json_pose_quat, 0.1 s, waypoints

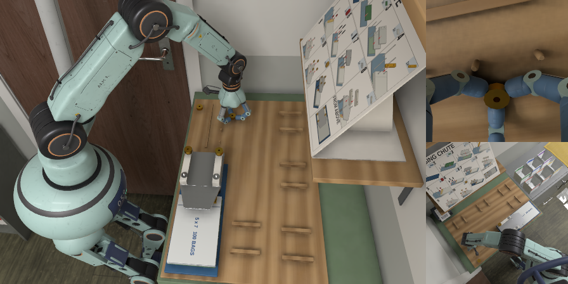R 401 319 9, 0 0 -100, 64 76 0, 20, tips 0 -19 132, 16 9 132, -16 9 132. Base. Camera 482 -574 932, -12 64 -76, 99 11 -6
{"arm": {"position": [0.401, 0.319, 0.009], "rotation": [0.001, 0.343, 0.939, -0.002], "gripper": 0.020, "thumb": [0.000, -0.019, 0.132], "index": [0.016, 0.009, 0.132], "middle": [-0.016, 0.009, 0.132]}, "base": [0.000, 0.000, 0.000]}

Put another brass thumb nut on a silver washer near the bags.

{"arm": {"position": [0.401, 0.319, 0.011], "rotation": [0.001, 0.348, 0.937, -0.002], "gripper": 0.006, "thumb": [0.000, -0.016, 0.130], "index": [0.010, 0.006, 0.129], "middle": [-0.012, 0.007, 0.130]}, "base": [0.001, 0.000, 0.000]}
